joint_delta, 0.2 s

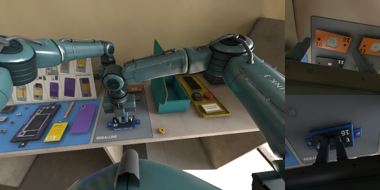R joints 100 7 -103 98 99 -77 88, 380 48 833, 0 1 -100, 1 -100 -1, 16. L joints 104 8 -124 50 121 -77 30, 606 110 842, 0 1 -100, -8 -100 -1, 99. Torso joints 276. Base. Head -6 42. Camera 112 -8 1210, 74 -7 -67, -10 -99 0

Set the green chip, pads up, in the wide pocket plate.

R502498490501501511501499 L498500500500500501500500 T502 B500500500 E500500
